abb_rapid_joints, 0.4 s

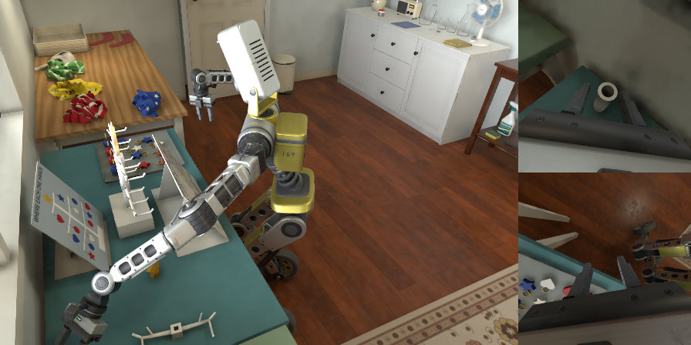R joints 79 75 -68 117 94 -107 -34, 351 -345 170, -9 -5 -99, -97 25 7, 45. L joints 82 71 -116 42 -119 28 -111, 445 808 67, 36 70 -62, 89 -46 0, 52. Torso joints 298. Base. Camera -92 1265 1026, 9 -81 -58, -99 -13 2
T_ROB_R: MoveAbsJ [79.0,75.3,-68.4,116.8,93.6,-106.8,-34.0], vmax, fine, tool0;
T_ROB_R: g_MoveTo 45.4;
T_ROB_L: MoveAbsJ [81.7,71.4,-116.3,42.2,-118.7,27.9,-111.1], vmax, fine, tool0;
T_ROB_L: g_MoveTo 52.3;
Set_torso [298.1];
Set_base [0.0,0.0,0.0];

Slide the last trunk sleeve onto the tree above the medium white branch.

T_ROB_L: MoveAbsJ [81.7,71.5,-116.3,42.3,-118.7,27.9,-111.1], vmax, fine, tool0;
T_ROB_L: g_MoveTo 17.9;
Set_base [-0.1,0.0,0.0];
